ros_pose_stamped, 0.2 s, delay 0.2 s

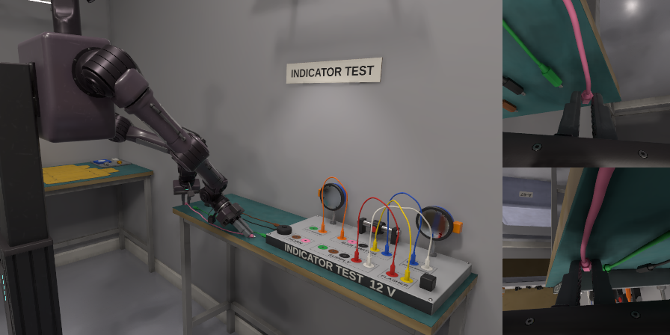R 547 -217 815, 26 -75 -61, 94 33 0, 12. L 545 191 840, 25 47 -85, -89 46 0, 12. Base. Camera -282 -1101 1316, 67 71 -21, 73 -69 1
right_pose: {position: {x: 0.5474, y: -0.2172, z: 0.8152}, orientation: {x: 0.520, y: 0.731, z: -0.256, w: 0.360}}
right_gripper: {position: 0.0116}
left_pose: {position: {x: 0.5449, y: 0.1909, z: 0.8399}, orientation: {x: -0.501, y: 0.821, z: 0.142, w: 0.236}}
left_gripper: {position: 0.0116}
base: {forward: 0.0000, left: 0.0000, turn_left: 0.000}

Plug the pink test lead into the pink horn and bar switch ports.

right_pose: {position: {x: 0.5471, y: -0.2178, z: 0.8128}, orientation: {x: 0.523, y: 0.732, z: -0.249, w: 0.360}}
right_gripper: {position: 0.0000}
left_pose: {position: {x: 0.5450, y: 0.1900, z: 0.8404}, orientation: {x: -0.506, y: 0.818, z: 0.139, w: 0.235}}
left_gripper: {position: 0.0002}
base: {forward: 0.0000, left: -0.0002, turn_left: 0.000}
